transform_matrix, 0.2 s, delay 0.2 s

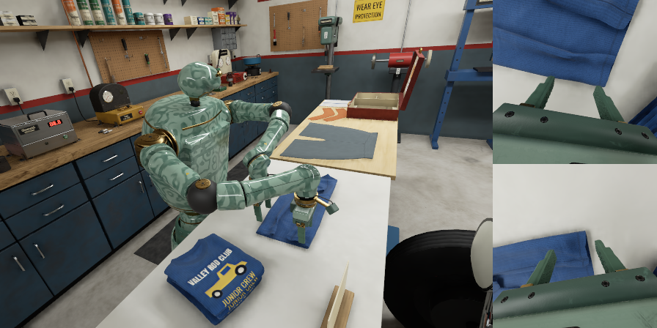R 618 -139 54, 0 5 -100, 0 -100 -5, 70. L 450 -99 55, 6 4 -100, 1 -100 -4, 70. Base. Camera 789 -758 631, -46 77 -45, 88 48 -8
right matrix: 1.000 0.004 0.000 0.618 0.004 -0.999 0.049 -0.139 0.000 -0.049 -0.999 0.054; gripper: 0.070
left matrix: 0.998 0.011 0.056 0.450 0.009 -0.999 0.036 -0.099 0.057 -0.035 -0.998 0.055; gripper: 0.070
base: 0.000 0.000 0.000

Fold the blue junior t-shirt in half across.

right matrix: 1.000 0.004 0.002 0.605 0.004 -0.999 0.050 -0.117 0.002 -0.050 -0.999 0.055
left matrix: 0.998 0.011 0.059 0.448 0.009 -0.999 0.035 -0.098 0.060 -0.035 -0.998 0.056
base: 0.009 -0.023 0.002
